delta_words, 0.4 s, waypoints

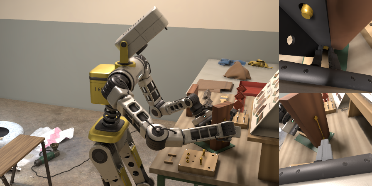R 403 704 1440, 24 47 85, 96 0 -28, 0. L 375 791 1584, 52 77 -37, -79 27 -56, 17. Base. Camera 1667, 0 33 94, 100 0 0

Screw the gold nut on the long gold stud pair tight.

R right 1 up 1 away 1 tipaway 1 L left 2 down 4 tipaway 18 tipright 25 close 9 B500500500
